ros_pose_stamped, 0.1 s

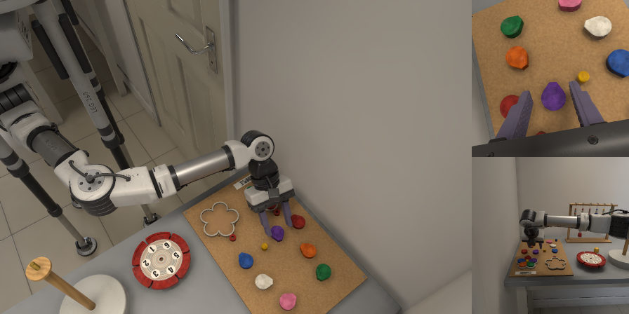R 718 519 46, 57 3 -82, 6 -100 1, 49. Base. Camera 1039 288 867, -55 21 -81, 38 92 -2
pose: {position: {x: 0.7175, y: 0.5192, z: 0.0460}, orientation: {x: -0.953, y: -0.028, z: -0.302, w: 0.006}}
gripper: {position: 0.0490}
base: {forward: 0.0000, left: 0.0000, turn_left: 0.000}

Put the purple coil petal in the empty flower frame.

pose: {position: {x: 0.7183, y: 0.5198, z: 0.0400}, orientation: {x: -0.953, y: -0.029, z: -0.302, w: 0.006}}
